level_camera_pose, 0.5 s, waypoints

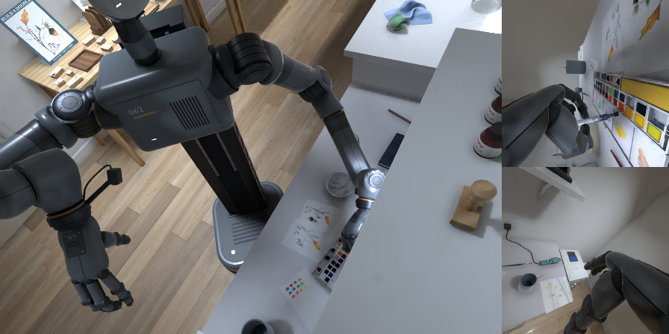R -369 538 154, 0 100 0, 17 0 -98, 96, tips 17 -13 122, 29 106 123, 6 107 125, -18 107 121. L 125 994 290, 26 66 -70, 87 15 46, 1, tips 17 -33 108, 25 -57 109, 6 -44 69, -13 -41 62. Base. Camera 1796, -19 82 54, 98 22 0
R408634288500600500517500402096t500500500i500500500m500500500r500500500 L531748322526566430587515546001t500500500i500500500m500500500r500500500 B500500500

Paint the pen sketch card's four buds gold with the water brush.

L532749322526566430587515546000t500498499i500502499m500500501
